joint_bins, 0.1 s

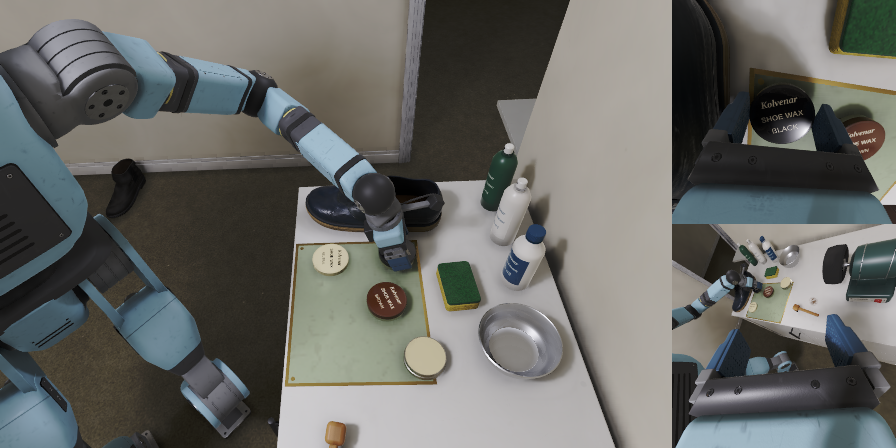R joints 50 20 -30 110 -99 79 4, 565 -47 421, 13 88 -47, 89 -31 -34, 94. L joints -26 51 15 112 -143 78 54, 391 610 34, 24 21 -95, 69 -72 1, 77. Torso joints 403. Camera 718 160 781, -49 42 -77, 70 71 -6

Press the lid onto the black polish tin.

128 128 128 128 128 128 128 255 128 128 128 128 128 128 128 179 128
